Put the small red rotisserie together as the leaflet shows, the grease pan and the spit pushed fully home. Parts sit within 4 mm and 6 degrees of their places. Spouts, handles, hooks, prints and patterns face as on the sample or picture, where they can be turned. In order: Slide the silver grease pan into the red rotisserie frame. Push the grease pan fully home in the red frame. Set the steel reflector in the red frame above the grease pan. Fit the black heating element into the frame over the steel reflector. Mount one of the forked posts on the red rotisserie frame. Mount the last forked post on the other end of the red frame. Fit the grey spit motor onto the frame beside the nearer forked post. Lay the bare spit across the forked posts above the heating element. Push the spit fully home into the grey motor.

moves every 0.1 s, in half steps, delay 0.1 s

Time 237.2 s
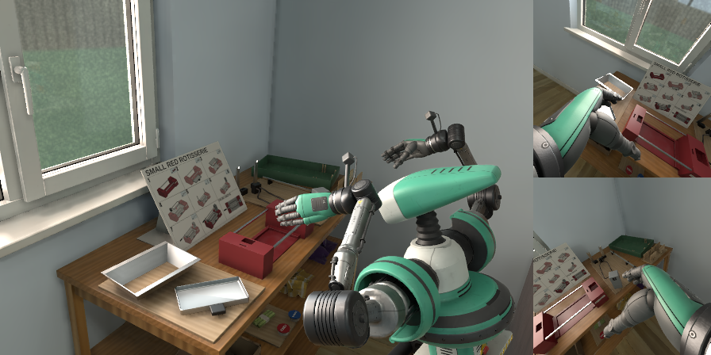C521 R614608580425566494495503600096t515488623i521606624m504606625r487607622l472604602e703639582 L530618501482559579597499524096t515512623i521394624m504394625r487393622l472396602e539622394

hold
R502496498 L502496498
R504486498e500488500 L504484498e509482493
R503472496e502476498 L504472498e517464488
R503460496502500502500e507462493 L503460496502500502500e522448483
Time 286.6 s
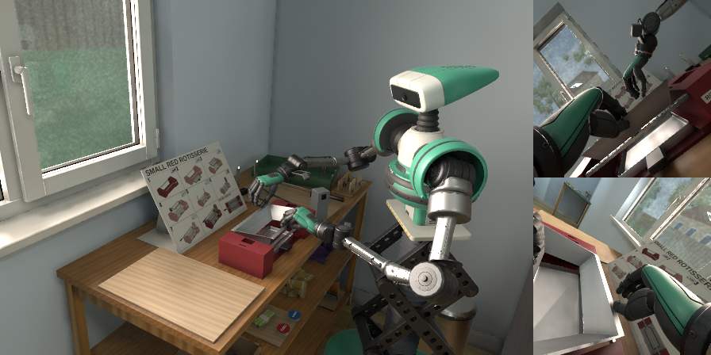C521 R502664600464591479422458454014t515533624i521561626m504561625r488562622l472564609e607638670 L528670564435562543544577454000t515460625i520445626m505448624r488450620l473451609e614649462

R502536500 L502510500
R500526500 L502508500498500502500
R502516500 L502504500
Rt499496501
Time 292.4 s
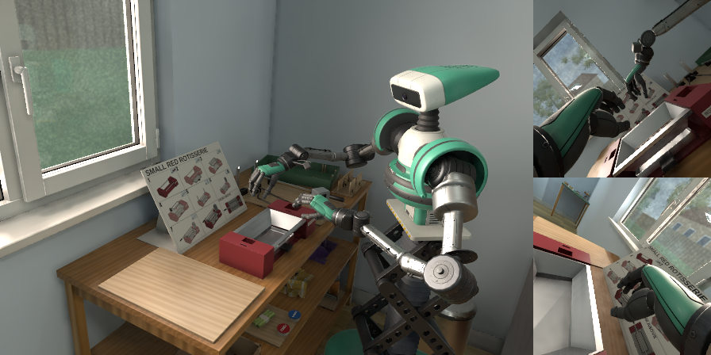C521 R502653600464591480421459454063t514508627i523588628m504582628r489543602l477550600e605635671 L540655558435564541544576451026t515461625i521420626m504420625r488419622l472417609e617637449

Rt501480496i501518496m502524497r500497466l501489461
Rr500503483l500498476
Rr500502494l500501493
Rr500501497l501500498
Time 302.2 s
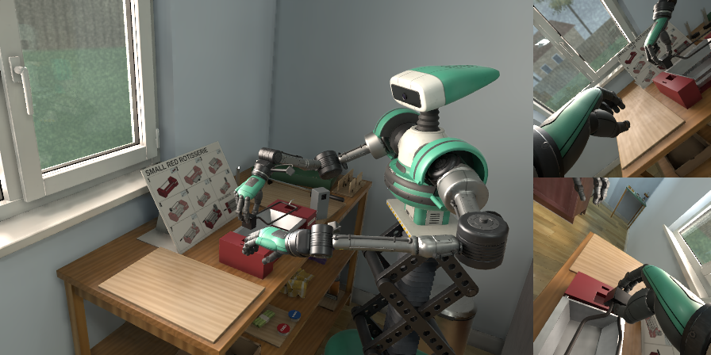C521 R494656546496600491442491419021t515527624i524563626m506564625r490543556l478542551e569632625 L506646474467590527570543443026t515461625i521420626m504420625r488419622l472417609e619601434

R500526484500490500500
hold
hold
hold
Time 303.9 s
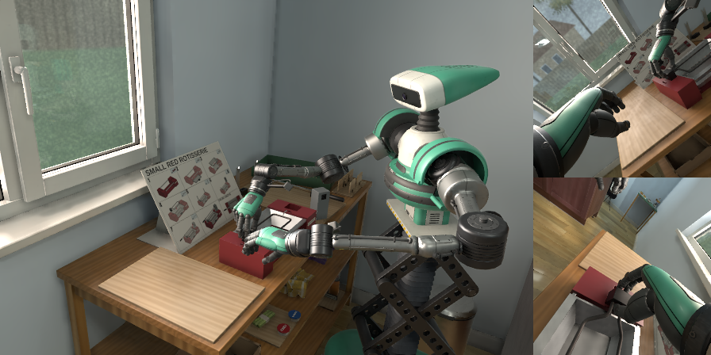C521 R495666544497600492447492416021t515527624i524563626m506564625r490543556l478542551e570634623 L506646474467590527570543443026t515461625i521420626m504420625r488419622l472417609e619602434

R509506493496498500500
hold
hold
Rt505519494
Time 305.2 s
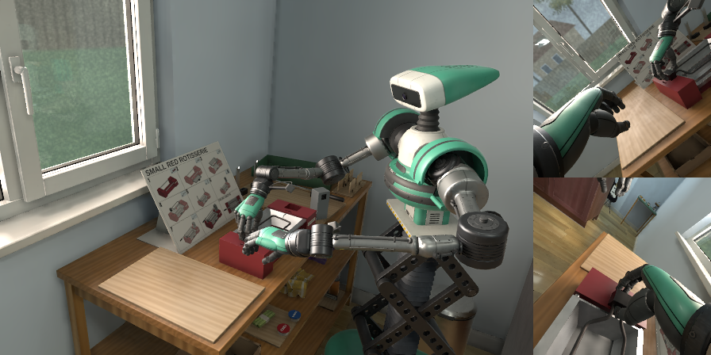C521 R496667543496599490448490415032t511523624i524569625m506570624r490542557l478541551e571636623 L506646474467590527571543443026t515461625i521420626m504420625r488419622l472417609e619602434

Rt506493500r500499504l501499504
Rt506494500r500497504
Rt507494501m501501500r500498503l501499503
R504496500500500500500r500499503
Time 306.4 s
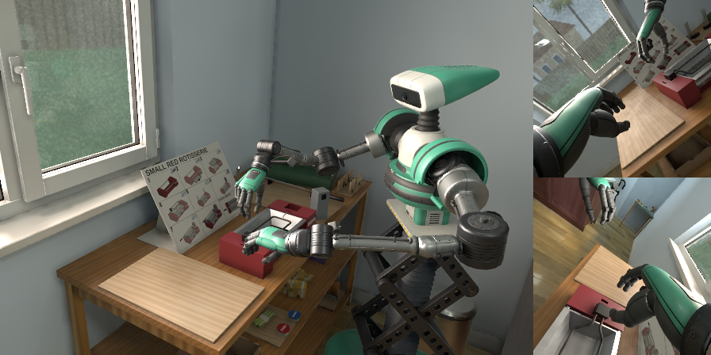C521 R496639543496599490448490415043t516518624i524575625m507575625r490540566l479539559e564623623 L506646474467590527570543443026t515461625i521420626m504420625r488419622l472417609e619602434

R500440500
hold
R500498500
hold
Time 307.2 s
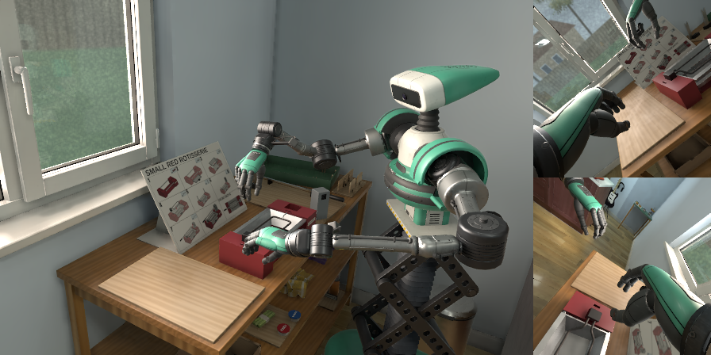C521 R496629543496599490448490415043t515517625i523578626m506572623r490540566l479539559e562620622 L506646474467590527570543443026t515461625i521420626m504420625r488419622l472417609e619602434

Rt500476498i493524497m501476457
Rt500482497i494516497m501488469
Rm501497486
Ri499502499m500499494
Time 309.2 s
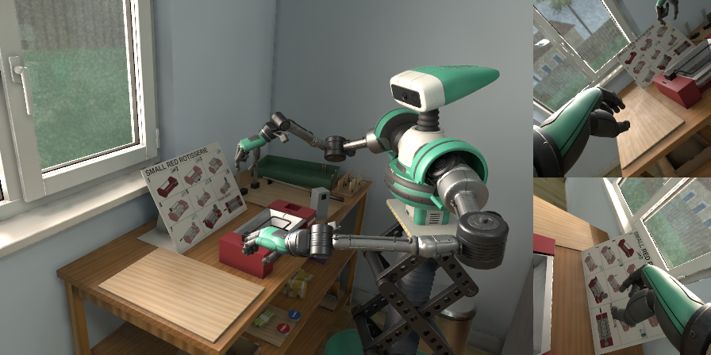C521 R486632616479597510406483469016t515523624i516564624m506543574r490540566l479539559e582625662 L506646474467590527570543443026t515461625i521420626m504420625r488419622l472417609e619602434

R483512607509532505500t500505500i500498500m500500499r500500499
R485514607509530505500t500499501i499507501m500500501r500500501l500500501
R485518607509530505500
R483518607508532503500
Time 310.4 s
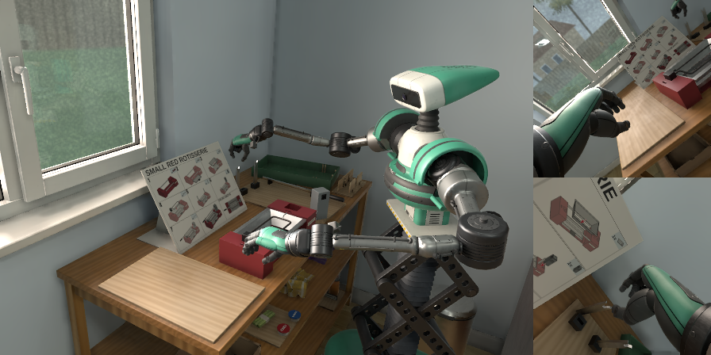C521 R476647683492592539407479531017t515525624i515569625m506543574r490541566l478539559e586623667 L506646474467590527570543443026t515461625i521420626m504420625r488419622l472417609e619602434

R495526527504512501500
R499510508
hold
hold
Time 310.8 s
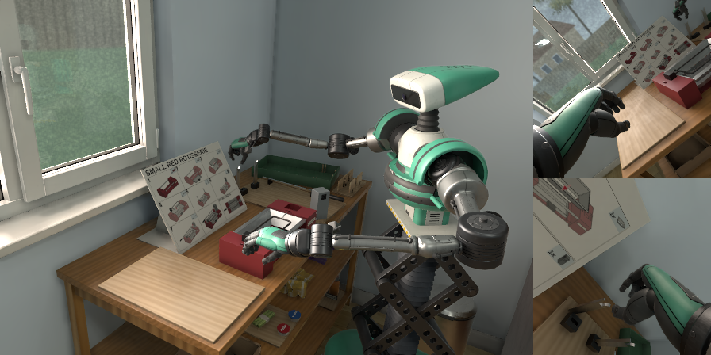C521 R475651686493591541409477535017t515525624i515569625m506543574r490541566l478539559e585623666 L506646474467590527570543443026t515461625i521420626m504420625r488419622l472417609e619602434

hold
hold
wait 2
R502522500
R504546500498500502500
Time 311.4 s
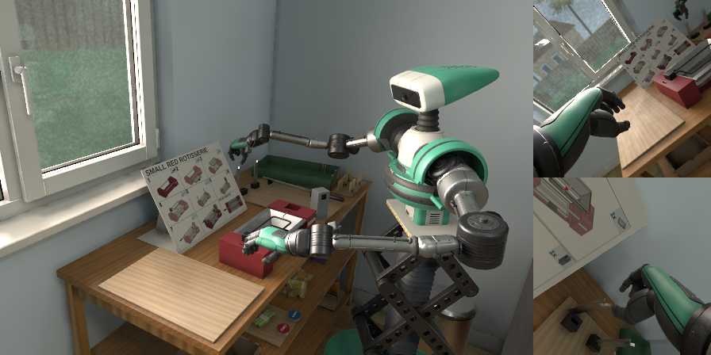C521 R475652686493591541409477535017t515525624i515569625m506543574r490541566l478539559e585624666 L506646474467590527570543443026t515461625i521420626m504420625r488419622l472417609e619602434

R504556500
R502552502
R500546500
R500538500
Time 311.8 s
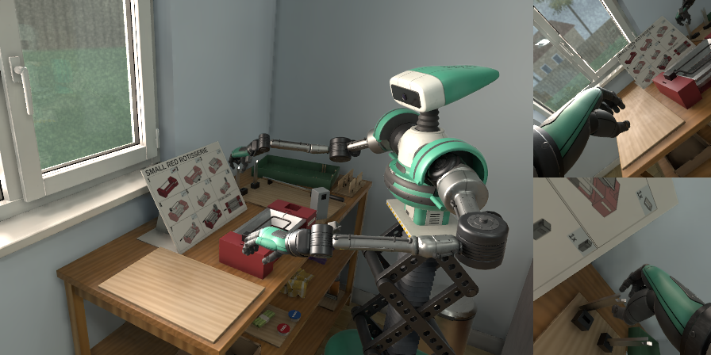C521 R476662686492591540409477535017t515525624i515569625m506543574r490541566l478539559e587627665 L506646474467590527570543443026t515461625i521420626m504420625r488419622l472417609e619602434

R500522500
hold
hold
hold
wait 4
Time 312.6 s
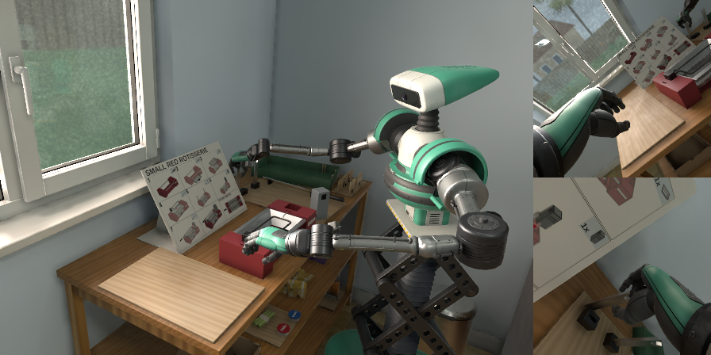C521 R476666686492591540409477535017t515525624i515569625m506543574r490541566l478539559e587628664 L506646474467590527570543443026t515461625i521420626m504420625r488419622l472417609e619602434

Rt500505500i500496500
hold
Ri500496500
Rt500504500i500496500
Ri500496500
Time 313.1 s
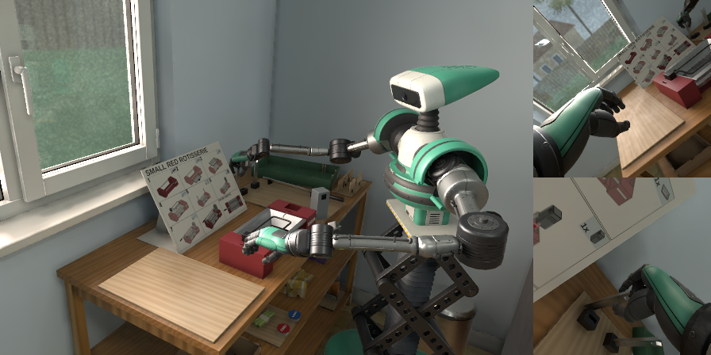C521 R476666686492591540409477535009t515530624i515565625m506543574r490541566l478539559e587628664 L506646474467590527570543443026t515461625i521420626m504420625r488419622l472417609e619602434

Rt500503500i500496500
Rt500504500i500496500
Rt500504500i500496500
Rt500504500i501496500
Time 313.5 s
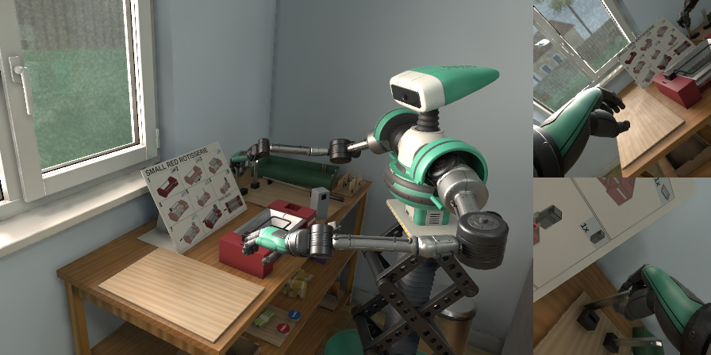C521 R476666686492591540409477535002t515535624i516560625m506543574r490541566l478539559e587628664 L506646474467590527570543443026t515461625i521420626m504420625r488419622l472417609e619602434

Rt500504500i501495500
Rt500504500i501496500
Rt500504500i500495500
Rt500505498i500494498
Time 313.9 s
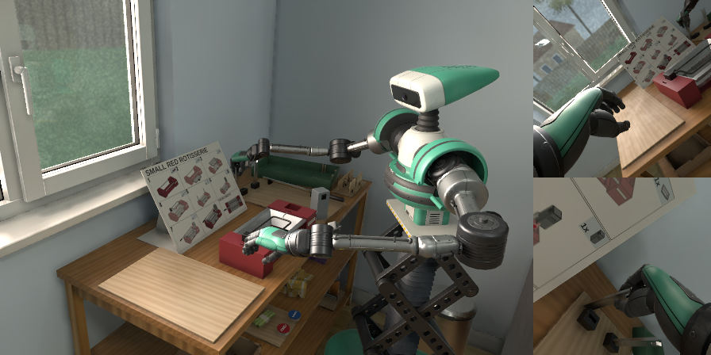C521 R476666686492591540409477535000t515538625i516556626m506543574r490541566l478539559e587628664 L506646474467590527570543443026t515461625i521420626m504420625r488419622l472417609e619602434

Rt502516493i503483492m500500497r500500497l501500498
Rt503526487i505475486
Rt504528486i505475486m500500497r500500497l501500497
R502490500m500500497r500500497
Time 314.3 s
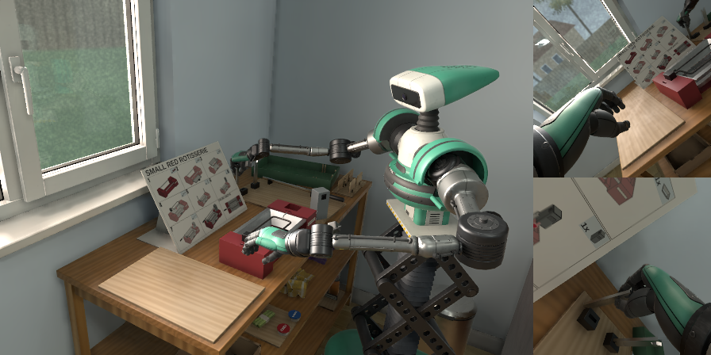C521 R476666686492591540409477535000t515539623i517554625m506543571r490540563l479540557e587628664 L506646474467590527570543443026t515461625i521420626m504420625r488419622l472417609e619602434

R502474500t504527488m500500497l500500498
R500458500i505475487m500500497r500500497l500500498
R500448500m500500497l500500498
R500438500t505527487m500500497r500500497l500501498
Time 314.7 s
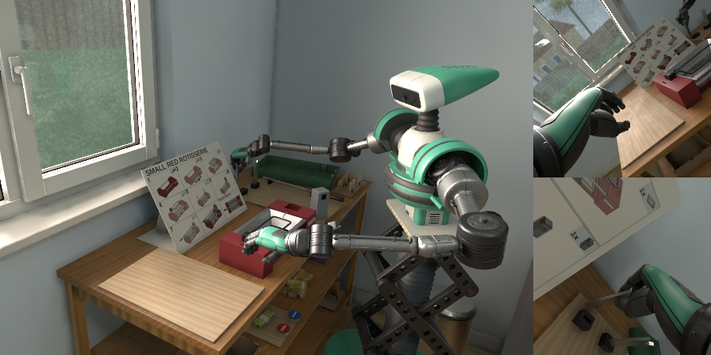C521 R476659686492591540409477535000t514539624i516554625m506544567r491540560l479540554e587627665 L506646474467590527570543443026t515461625i521420626m504420625r488419622l472417609e619602434

R500430500e495474511
R500442500m500500497r499501498l500501498
hold
R500494500
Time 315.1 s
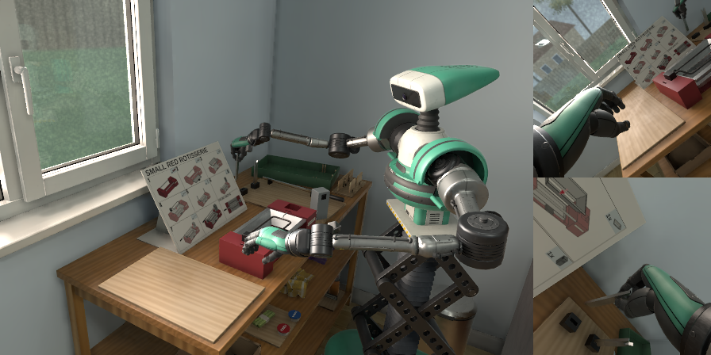C521 R476649686492591540409477535000t515539624i516554625m506544564r490541557l478541552e586623667 L506646474467590527570543443026t515461625i521420626m504420625r488419622l472417609e619602434

R500498500m500501499r500501499l500501499
hold
R503474492500496500500
R503434477500486500500r500502499
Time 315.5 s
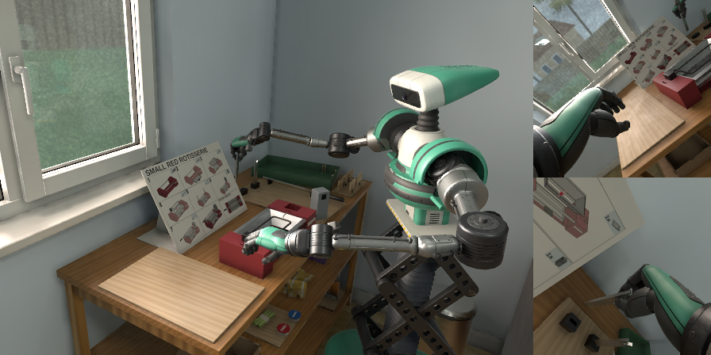C521 R476647686492591540409477534000t515539624i516554625m506545563r490542556l478542551e586622667 L506646474467590527571543443026t515461625i521420626m504420625r488419622l472417609e619602434

R505410457500480500500
R508414435500476498500
R510428416498474498500
R510440406498474498500
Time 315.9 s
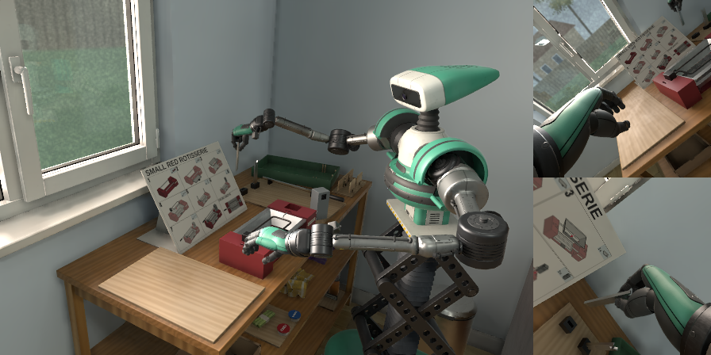C521 R477630673486591538404477518000t515539624i516554625m506545563r490543556l478542551e585619669 L506646474467590527570543443026t515461625i521420626m504420625r488419622l472417609e619602434

R512452400500476498500
R511460398500476498500e485494490
R513468394498474498500e484496488
R513470394498476498500e482498482
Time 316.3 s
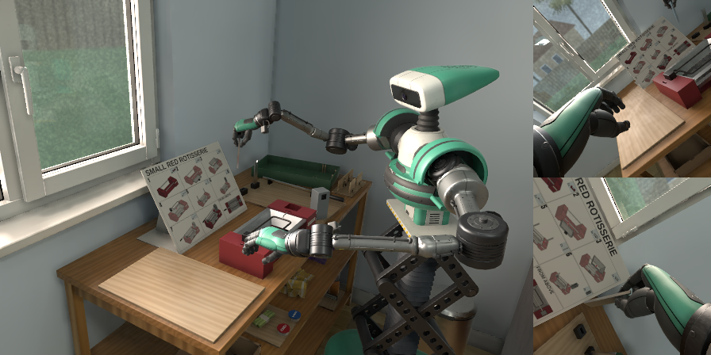C521 R479621651480592535402478501000t515539624i516554625m506545563r490543556l478542551e583618667 L506646474467590527570543443026t515461625i521420626m504420625r488419622l472417609e619602434

R513476392498476498500
R513480392500474498500
R512486390500474498500
R511488392498476498500
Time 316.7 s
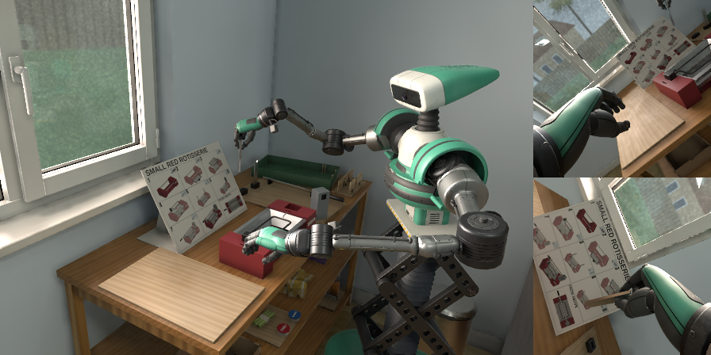C521 R481618631476592531403479485000t515539624i516554625m506545563r490543556l478542551e579618662 L506646474467590527570543443026t515461625i521420626m504420625r488419622l472417609e619602434

R513490392498476498500
R513494392500474498500
R512496390500474500500
R512498390500476500500
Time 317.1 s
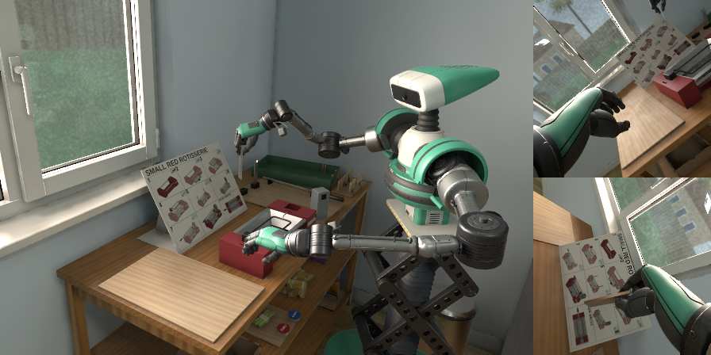C521 R484616604471592525408480466000t515539624i516554625m506545563r490543556l478542551e572619652 L506646474467590527570543443026t515461625i521420626m504420625r488419622l472417609e619602434

R512502390500476498500e474498457
R513508392500476498500
R513510392498474498500
R513512392498474498500
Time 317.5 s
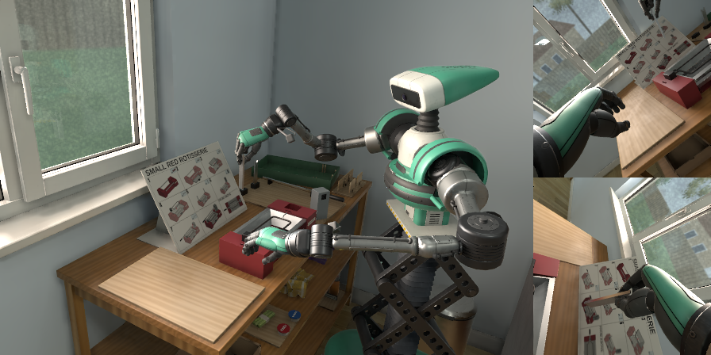C521 R486618581468593520416482450000t515539624i516554625m506545563r490543556l478542551e566620642 L506646474467590527570543443026t515461625i521420626m504420625r488419622l472417609e619602434

R513516394500476500500t506527487
R513522394500476500500
R513528396500474500500
R511536398500474498500
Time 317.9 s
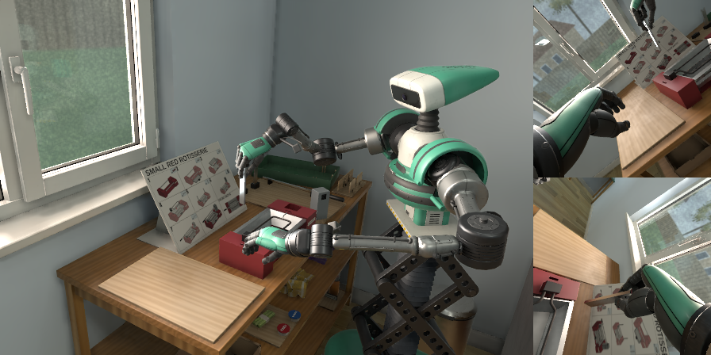C521 R488622561466593515424482437000t515539624i516554625m506545563r490543556l478542551e564620633 L506646474467590527570543443026t515461625i521420626m504420625r488419622l472417609e619602434

R510548406500476498500
R511558414500476500500
R510566432500478500500
R507566457498482500500
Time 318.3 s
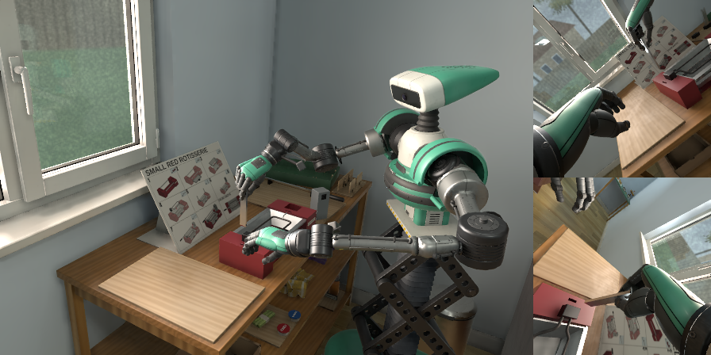C521 R490633541465593509437484424000t515539624i516554625m506545563r490543556l478542551e563623622 L506646474467590527570543443026t515461625i521420626m504420625r488419622l472417609e619602434

R504552481498488500500
R501524496
hold
hold
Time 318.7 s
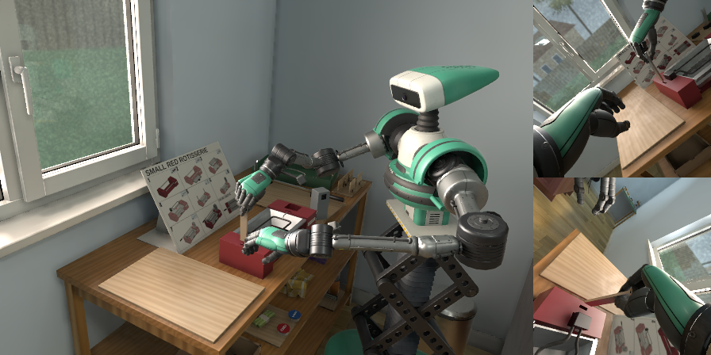C521 R491641536464593506443483420000t515539624i516554625m506545563r490543556l478542551e565627620 L506646474467590527570543443026t515461625i521420626m504420625r488419622l472417609e619602434

hold
R501508506502500502500
R503516512502502502500
R503514510502502502500e501502512
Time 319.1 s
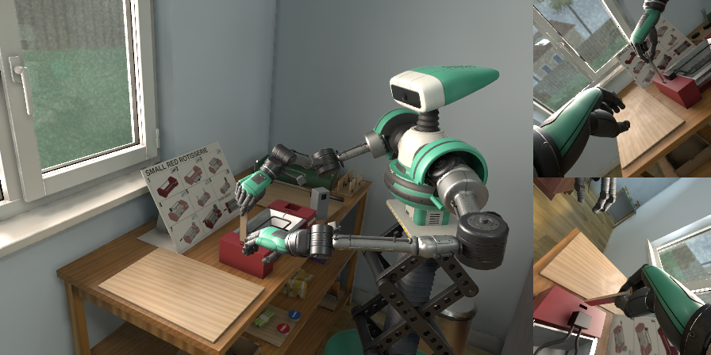C521 R491643537463593507443484420000t515539624i516554625m506545563r490543556l478542551e565627620 L506646474467590527570543443026t515461625i521420626m504420625r488419622l472417609e619602434

hold
hold
R502498500
hold
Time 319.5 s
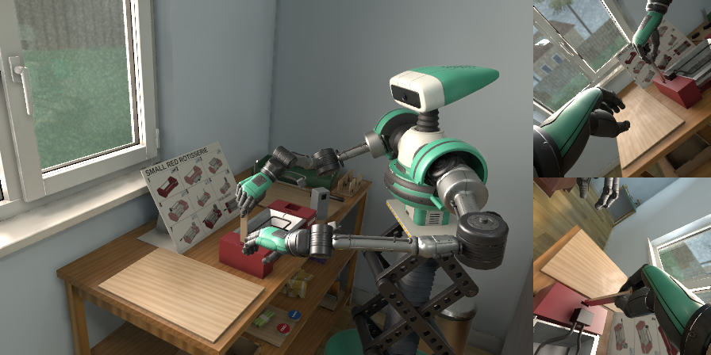C521 R491644538463593508442484420000t515539624i516554625m506545563r490543556l478542551e565627622 L506646474467590527570543443026t515461625i521420626m504420625r488419622l472417609e619602434

R502504500
R502510500
R502512500
R500510502
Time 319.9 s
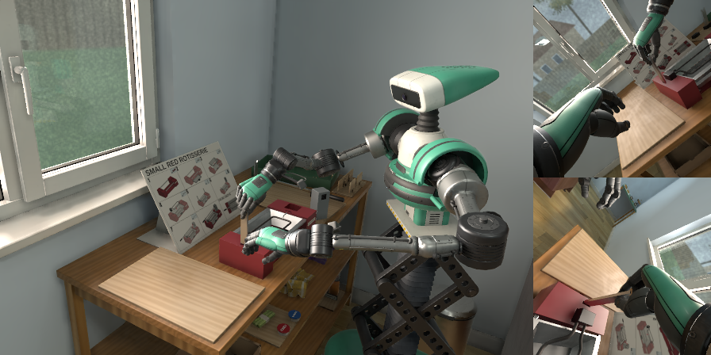C521 R491645538463593508442484420000t515539624i516554625m506545563r490543556l478542551e566628622 L506646474467590527570543443026t515461625i521420626m504420625r488419622l472417609e619602434

R500508502
R500508500
hold
hold
